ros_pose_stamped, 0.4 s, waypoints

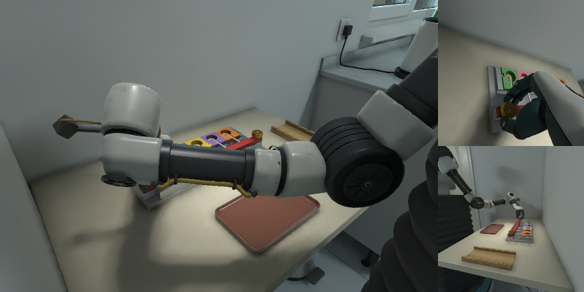R 504 -343 57, 0 0 -100, 9 -100 0, 23, tips 14 27 125, 24 65 125, 6 65 125, -10 41 59, -21 40 54. Base. Camera 373 118 425, -4 -85 -53, -100 3 2
pose: {position: {x: 0.5038, y: -0.3426, z: 0.0572}, orientation: {x: -0.999, y: -0.044, z: -0.003, w: 0.000}}
gripper: {position: 0.0235}
thumb: {thumb_x: 0.0144, thumb_y: 0.0267, thumb_z: 0.1246}
index: {index_x: 0.0239, index_y: 0.0649, index_z: 0.1255}
middle: {middle_x: 0.0064, middle_y: 0.0655, middle_z: 0.1254}
ring: {ring_x: -0.0096, ring_y: 0.0411, ring_z: 0.0591}
little: {little_x: -0.0211, little_y: 0.0399, little_z: 0.0541}
base: {forward: 0.0000, left: 0.0000, turn_left: 0.000}

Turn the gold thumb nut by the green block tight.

pose: {position: {x: 0.5034, y: -0.3433, z: 0.0567}, orientation: {x: -0.933, y: 0.359, z: -0.003, w: 0.001}}
gripper: {position: 0.0084}
thumb: {thumb_x: 0.0156, thumb_y: 0.0334, thumb_z: 0.1232}
index: {index_x: 0.0233, index_y: 0.0619, index_z: 0.1248}
middle: {middle_x: 0.0063, middle_y: 0.0631, middle_z: 0.1244}
ring: {ring_x: -0.0097, ring_y: 0.0413, ring_z: 0.0588}
little: {little_x: -0.0206, little_y: 0.0399, little_z: 0.0542}
base: {forward: -0.0001, left: 0.0000, turn_left: 0.000}
